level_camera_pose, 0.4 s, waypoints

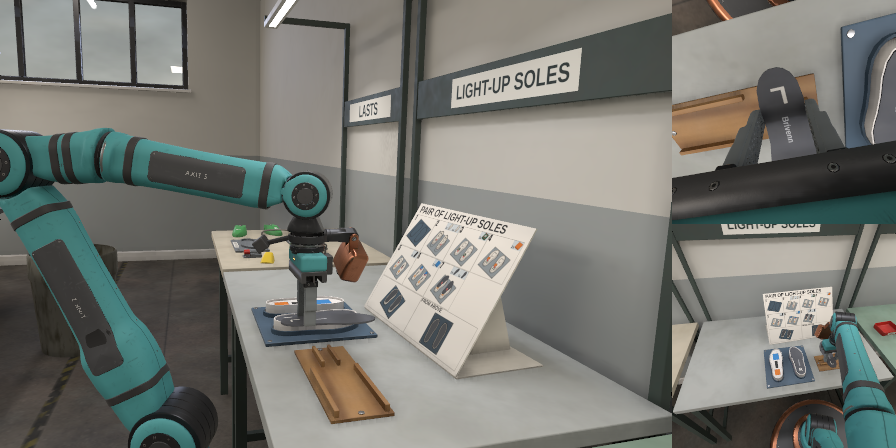R -48 306 912, 0 100 -1, -28 1 96, 45. Camera 398, 0 15 99, 100 -2 0
R488576478500600499472501596045

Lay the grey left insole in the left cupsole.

R479577517500600500472500596040
